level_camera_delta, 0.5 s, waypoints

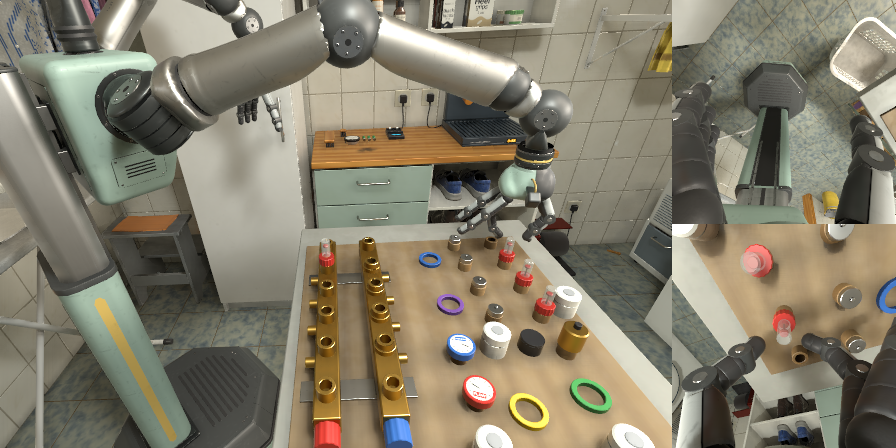R 340 387 579, 0 100 1, -97 0 26, 34, tips 0 -27 144, 23 99 132, 0 25 146, -23 103 129. L -219 243 970, 0 100 0, 72 0 -70, 126, tips 0 76 145, 23 -74 147, 0 -74 147, -23 -74 147. Base. Camera 482, -2 52 85, 100 4 0

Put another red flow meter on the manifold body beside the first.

R500513500500500500491t500505500i500503498m500493498r500499501 L500500500 B500500501
